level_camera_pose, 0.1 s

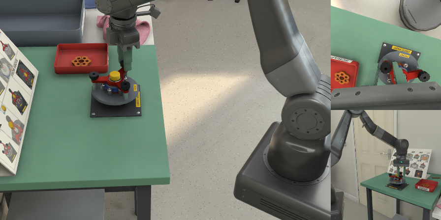R -91 766 1116, 0 100 0, 43 0 -90, 31. Base. Camera 1705, 2 64 77, 100 -3 0
R477692529500600500543500410031 B500500500

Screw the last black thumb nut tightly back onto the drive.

R477692529500600500581500441031
